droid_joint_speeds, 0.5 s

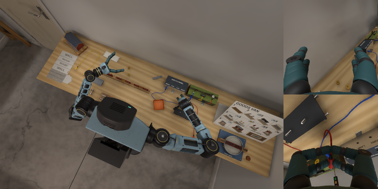R joints 77 84 -103 126 52 -62 -2, 421 -348 85, 35 -10 -93, 54 84 11, 0, tips 19 -5 108, 19 6 108, -19 10 109, -19 -10 109. L joints -25 26 25 140 84 -44 30, 447 223 303, 80 -59 -7, -58 -74 -35, 112, tips 19 66 131, 19 -66 131, -19 -66 131, -19 66 131. Torso joints 791. Base. Camera 52 -125 1294, 23 9 -97, 39 -92 1

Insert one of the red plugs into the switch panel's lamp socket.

[0.18, -0.47, -0.14, -0.36, 0.54, -0.12, -0.67, 1.00, 0.000, 0.000, 0.000, 0.000, 0.000, 0.000, 0.000, 0.000, 0.000, 0.000, 0.000, 0.000, -0.01, -0.01, 0.00, 0.00, 0.00, 0.00, -0.01, 0.00, 0.000, 0.000, 0.000, 0.000, 0.000, 0.000, 0.000, 0.000, 0.000, 0.000, 0.000, 0.000, 0.002, 0.000, 0.000, 0.000]
